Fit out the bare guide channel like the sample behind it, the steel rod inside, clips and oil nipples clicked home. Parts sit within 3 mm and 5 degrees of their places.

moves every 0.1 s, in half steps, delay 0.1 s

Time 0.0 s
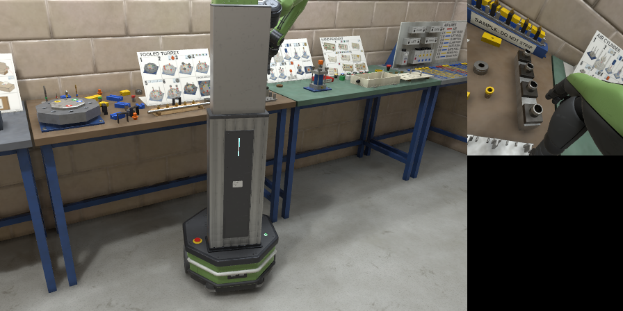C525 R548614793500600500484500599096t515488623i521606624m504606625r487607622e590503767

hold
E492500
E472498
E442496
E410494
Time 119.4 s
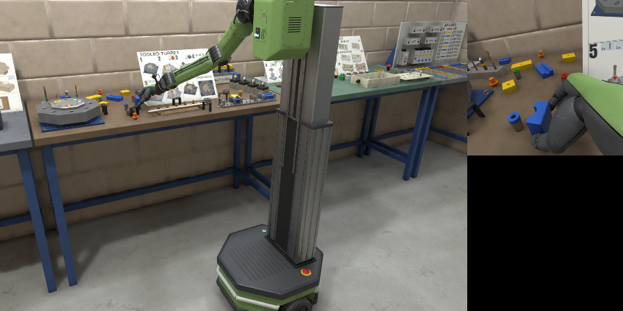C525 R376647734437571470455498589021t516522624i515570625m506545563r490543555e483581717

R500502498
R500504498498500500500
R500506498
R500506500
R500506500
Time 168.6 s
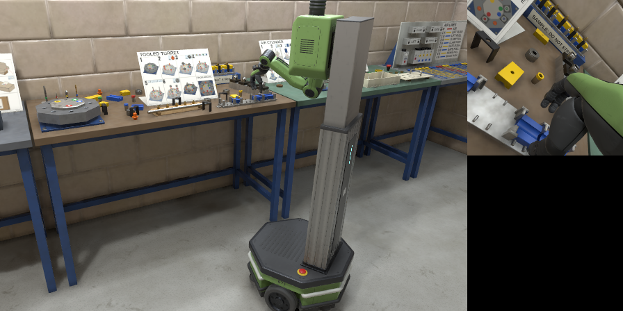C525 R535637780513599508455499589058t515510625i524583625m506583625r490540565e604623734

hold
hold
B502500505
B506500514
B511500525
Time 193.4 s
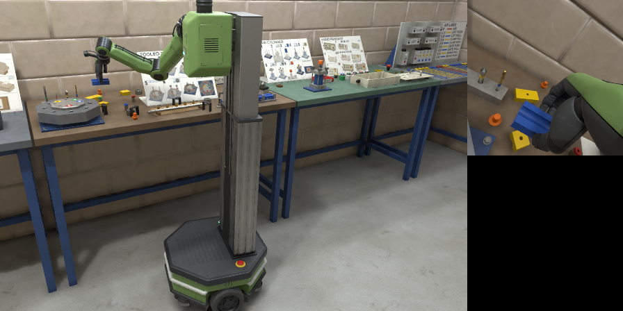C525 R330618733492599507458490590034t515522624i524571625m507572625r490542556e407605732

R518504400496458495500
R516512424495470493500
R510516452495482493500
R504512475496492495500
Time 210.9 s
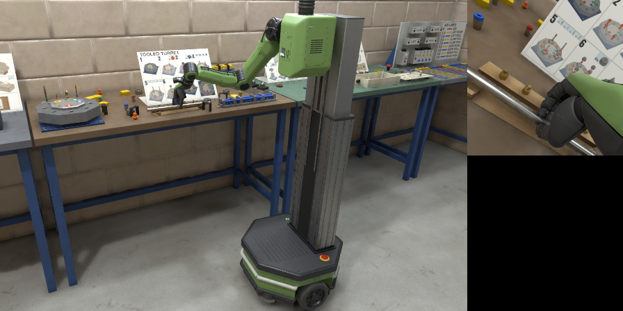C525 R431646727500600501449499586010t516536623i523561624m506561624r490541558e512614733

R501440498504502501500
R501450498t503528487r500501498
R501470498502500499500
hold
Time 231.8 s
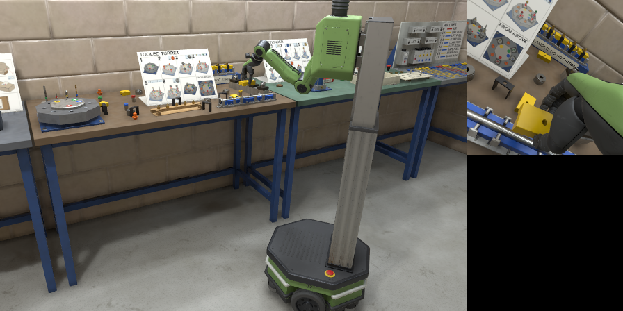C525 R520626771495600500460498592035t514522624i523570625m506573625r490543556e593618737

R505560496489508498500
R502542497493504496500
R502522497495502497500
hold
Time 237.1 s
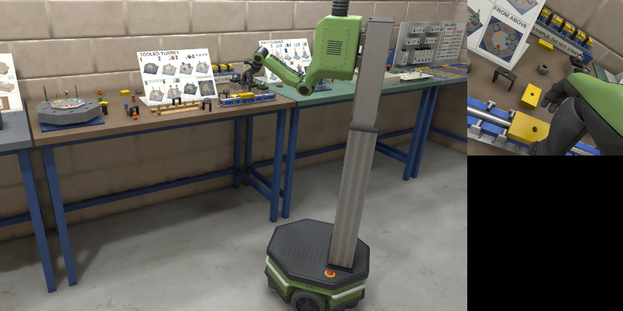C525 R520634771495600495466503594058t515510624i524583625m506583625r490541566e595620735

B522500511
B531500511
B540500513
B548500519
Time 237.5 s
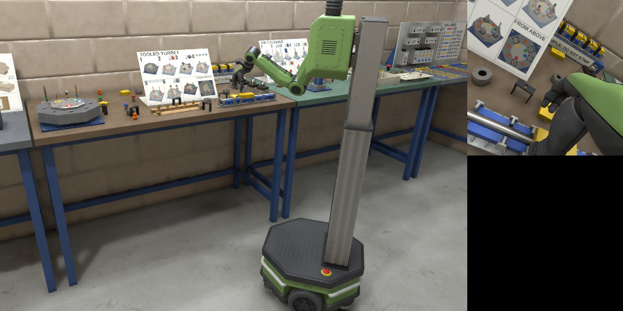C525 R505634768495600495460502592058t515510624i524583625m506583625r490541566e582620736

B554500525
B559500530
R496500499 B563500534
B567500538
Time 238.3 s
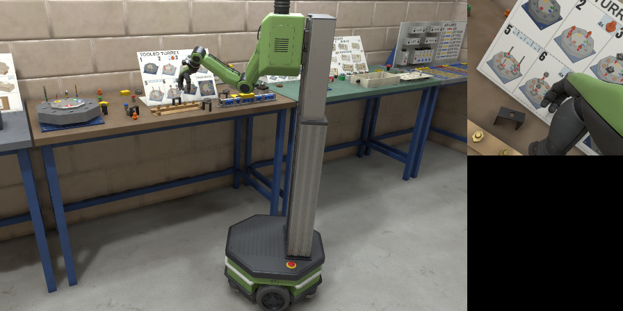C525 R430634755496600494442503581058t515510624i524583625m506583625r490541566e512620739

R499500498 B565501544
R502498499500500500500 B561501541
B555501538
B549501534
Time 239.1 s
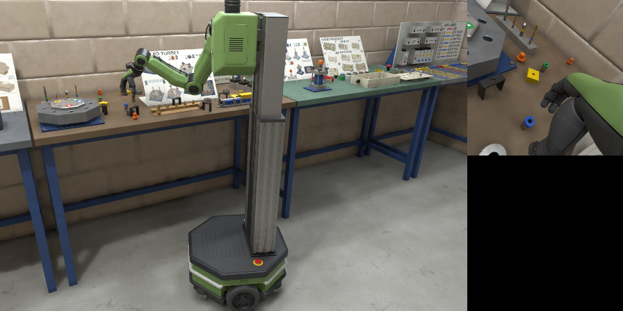C525 R365634726498600494426503567058t515510624i524583625m506583625r490541566e449620728

B507500507
hold
hold
hold
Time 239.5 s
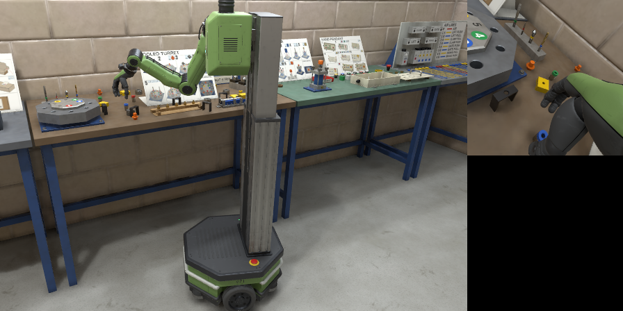C525 R359634722498600494424503565058t515510624i524583625m506583625r490541566e443620726

hold
hold
hold
hold
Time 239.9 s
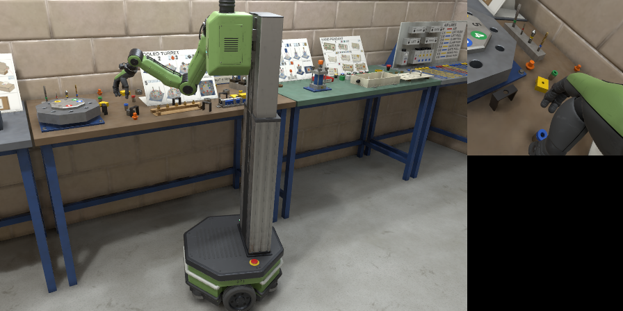C525 R359634722498600494424503565058t515510624i524583625m506583625r490541566e443620726

R482494509505496502500t500501500i500499500m500499500
R459488521508490503500
R434488537514484502500
R415492549517480498500
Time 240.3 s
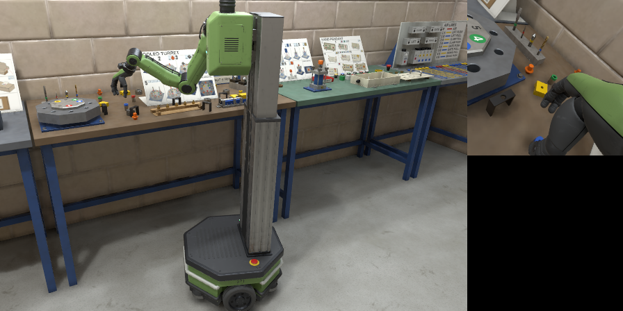C525 R356633725497600497422500563057t515511624i524583625m506582625r490541566e441618727

R406498558517478498500
R407504560516478496500
R421514555514480493500
R437524547511484490500
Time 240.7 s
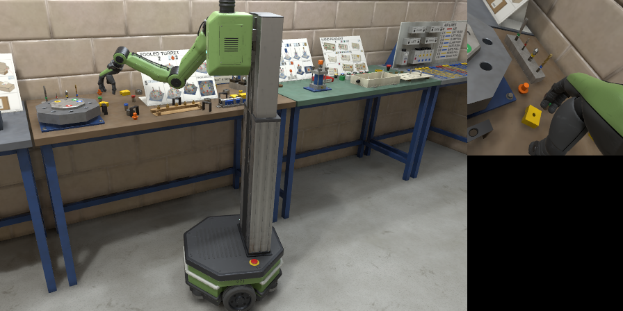C525 R337633737500600508413496550057t515511624i524583625m506582625r490541566e428610726

R462532531505490493500
R485534515502494495500
R498522505
R501506502502498499500
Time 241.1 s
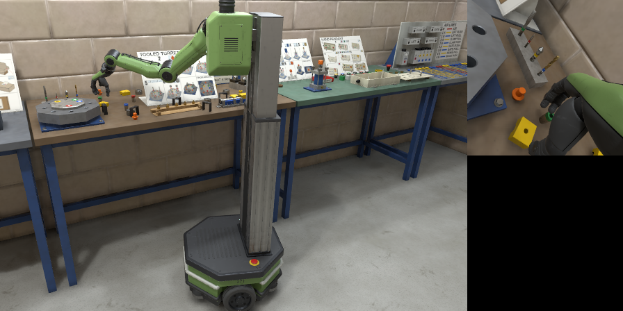C525 R328640744506599513409500542057t515511624i524583625m506582625r490541566e420603724

hold
R500500500500500500500
R500502500
R500516496
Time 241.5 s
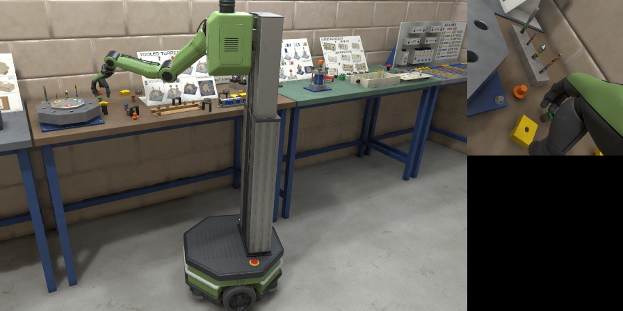C525 R328640744506599513409500541057t515511624i524583625m506582625r490541566e420603724

R503532492497500499500
R503538494
R501538497498500501500t500504500i500496500m500497500
R500534500t500508500i499496500m500496499
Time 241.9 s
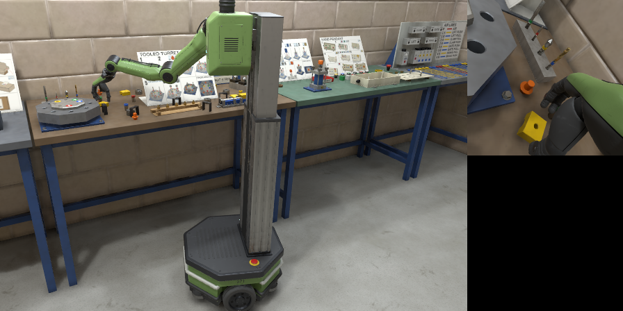C525 R328646743506599512409501541056t515511624i524582625m506582625r490541566e421605723

R500528500498500501500t500503500i500497500m500497500
R500516500t500504500i500495500m500495500
Rt499504500i500495500
Ri500495500m500495500
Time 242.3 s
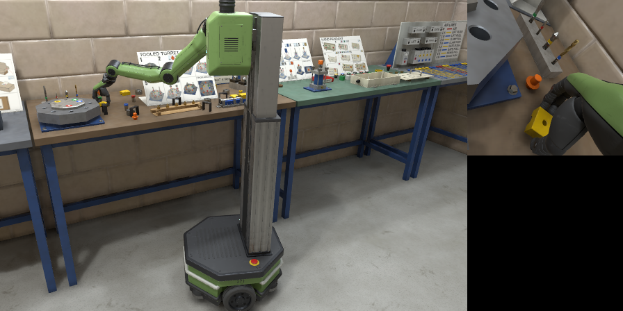C525 R328651743505599511409500541045t515517624i524577625m506576625r490541566e421605723

Rt500503500i500495500m500495500
Rt500503500i500495500m500495500
Rt500499500i500495500m500498500
Rt501510498i499497499m500497498r500500499
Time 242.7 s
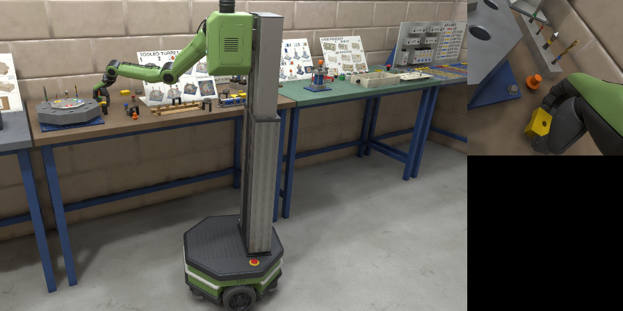C525 R328651743505599511409500541038t515519624i524571625m506572625r490541566e421605723

Rt502521495i499493498m500492497r500500497
Rt503530492i498488497m500488496
R500496500t502527492r500500497
R500484500t502527492i499485496m500486495r500500497
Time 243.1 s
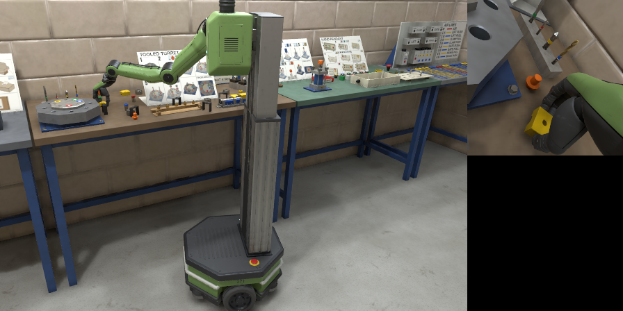C525 R328651743506599511409501541034t515522624i523572625m506571625r490541563e421605723

R500470500501502502500
R500456500r500500497
R502448499502502499500
R499436498i498486497m499486496r500501497
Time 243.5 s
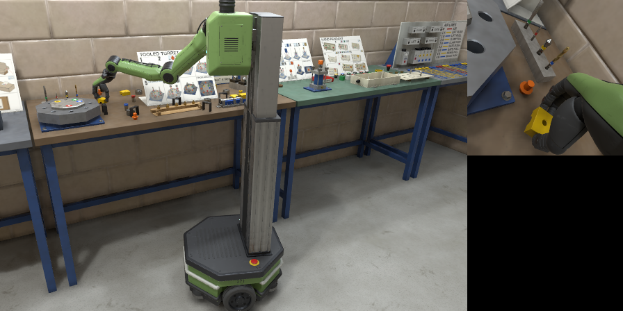C525 R328644743505599512409500542034t515522624i524571625m507571625r490541559e421605724

R501430497503500501500
R511424492504498507500
R526422482507498514500r500501499
R549434472507496517500
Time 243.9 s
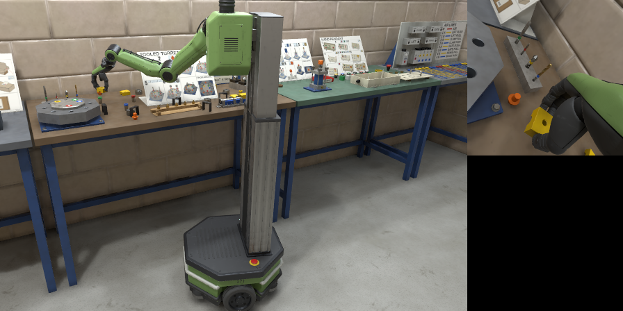C525 R329629742501599514409495542034t515522624i524571625m507571625r490542557e421604725

R568450462506496515500
R582462455505496513500
R594468451504496512500
R601476447500496509500
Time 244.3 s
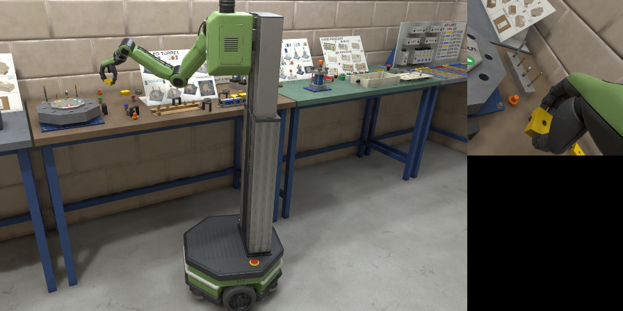C525 R344618734489598519409482538034t515522624i524571625m507571625r490542556e432611730

R604484448498496505500
R600492450497496504500
R593500453494498501500
R570512466494500497500
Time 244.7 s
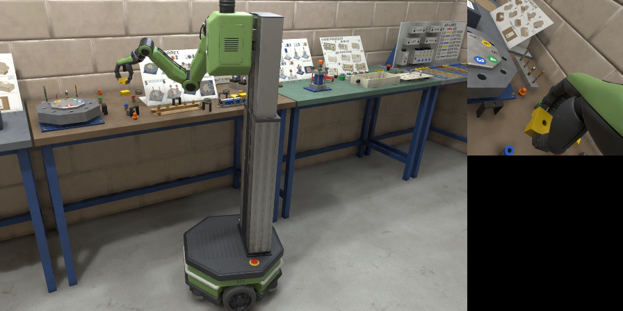C525 R368614722483597516409478536034t515522624i524571625m507571625r490542556e449618735

R543518479495500494500
R519514490
hold
R501502497499500498500
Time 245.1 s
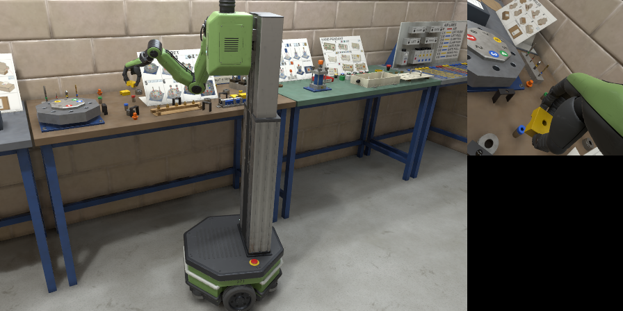C525 R374617719485598514409481536034t515522624i524571625m507571625r490542556e453620734

hold
B500500499
B500500490
B500500474
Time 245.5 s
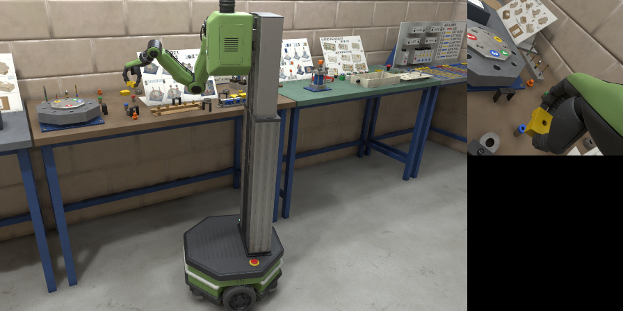C525 R375617720486598514409482537034t515522624i524571625m507571625r490542556e453620734

R501500502 B500500456
R502500503500502500500 B500500443
B500500437
B500500437
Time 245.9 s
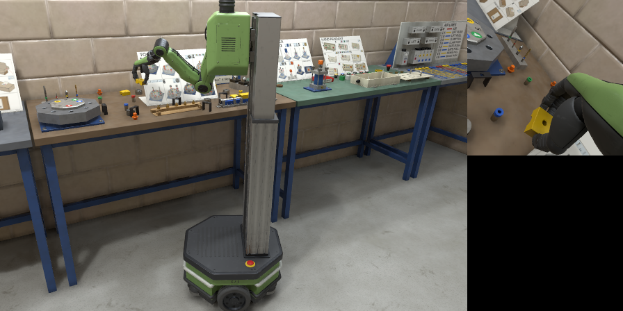C525 R384617737488598516415482549034t515522624i524571625m507571625r490542556e462620739

B500500444
B500500456
B500500472
Rt504527492m499486495r500501499 B499500490
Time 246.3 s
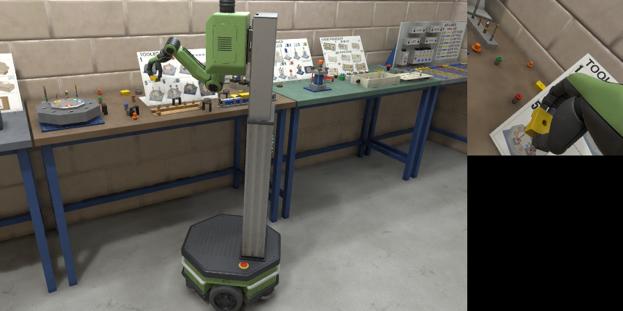C525 R398617754491598517424482562034t515522624i524571625m507571625r490542556e476620745

R497500497 B494500500
B485500502
B475500501
B466500501
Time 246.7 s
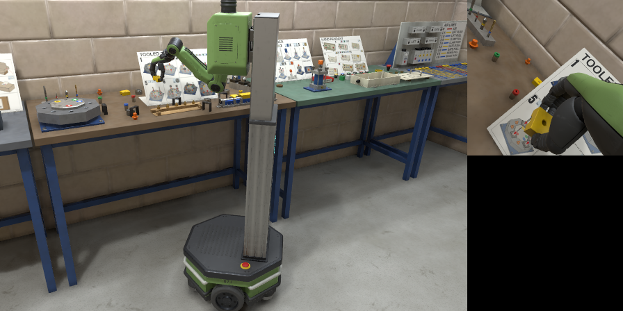C525 R402618754491598517424482562034t516522624i524571625m506571625r490543555e480620745

B458500501
B451500501
B444500501
Rt501527492 B439500501
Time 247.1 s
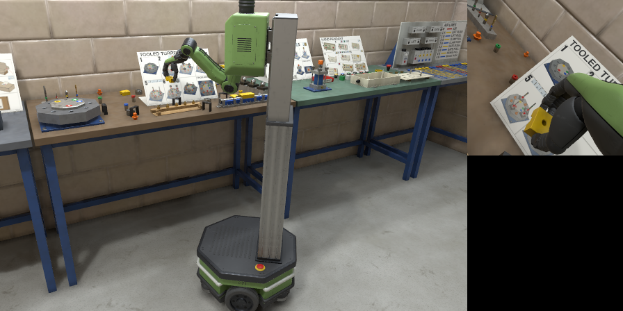C525 R421617751491598517424482562034t516522624i524571625m506571625r490543555e497620742

B435500501
B432500501
R500500500500500500500 B431500501
B431500501
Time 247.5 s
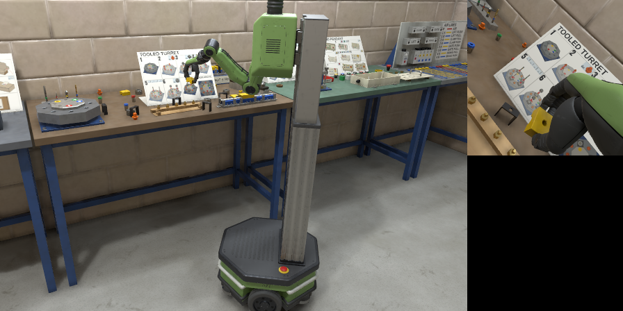C525 R449617746491598517424482562034t515522624i524571625m506571625r490543555e524620738

B432500501
B434500501
B438500501
R499500499 B443500501
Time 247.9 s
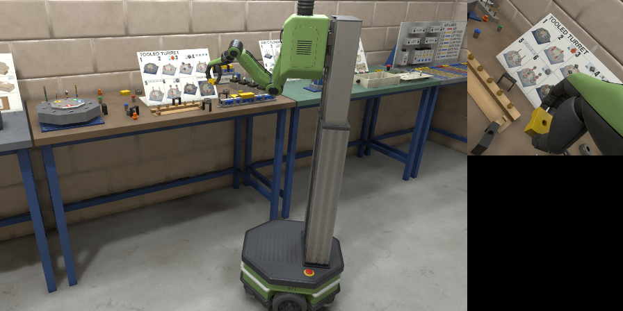C525 R478617742491598517423482562034t515522624i524571625m506571625r490543555e553620733

B449500501
B457500501
B465500501
B473500501
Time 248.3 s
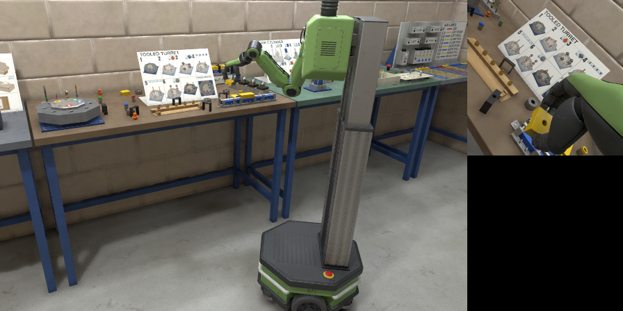C525 R498617738491598517423482562034t515522624i524571625m506571625r490543555e575620730

B482500501
hold
hold
hold
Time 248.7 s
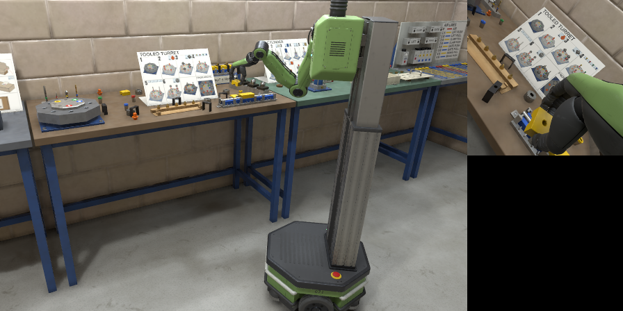C525 R504617737491598517423482561034t515522624i524571625m506571625r490543555e583620729

hold
hold
R501494524501508501500
R494494554503520500500
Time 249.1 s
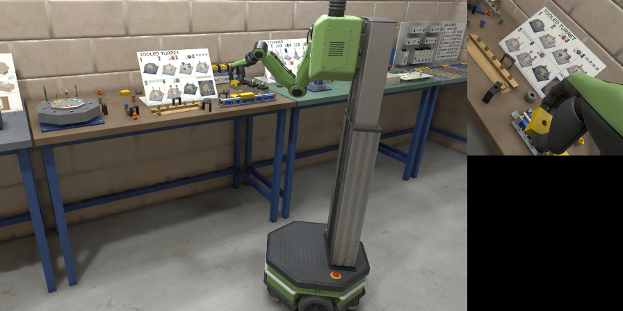C525 R504617737491598517423482562034t515522624i524571625m506571625r490543555e583620729

R492512586500532497500
R494534603494542491500
R502562593490542487500
R508582571486538483500
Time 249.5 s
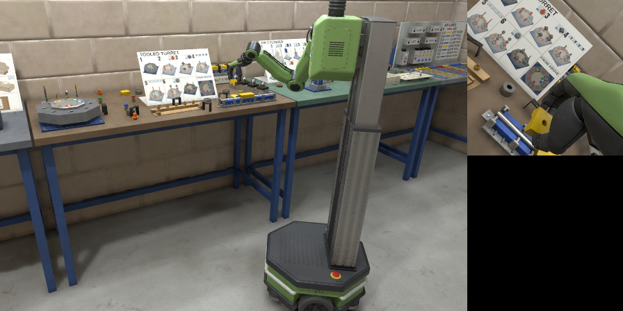C525 R503624758501599515444488582034t515522624i524571625m506571625r490543555e581614737

R511578540487526484500
R510556516492514489500
R508530503
R503510500499500499500
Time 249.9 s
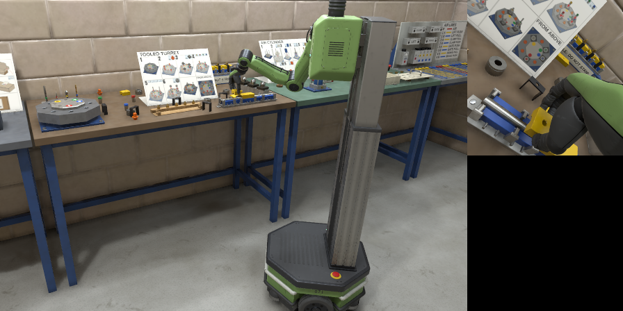C525 R505636763512599507454499589034t515522624i524571625m506571625r490543555e580615736

R501500499500500500500
hold
R499500499
R497506500501498501500
R497512500500496503500
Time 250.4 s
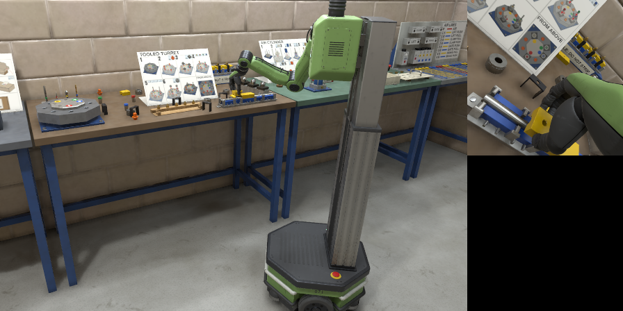C525 R505637763512599507454499589034t515522624i524571625m506571625r490543555e581615736

R499514499
R500512500
R500510500
R500508500
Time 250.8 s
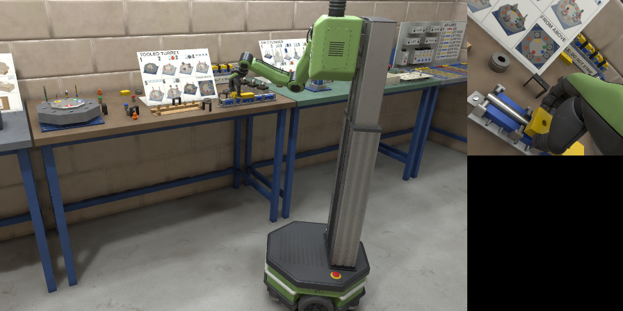C525 R505640763510599507453499588034t515522624i524571625m506571625r490543555e582616735

R500506500t501527492m499487496
R500506500
hold
hold
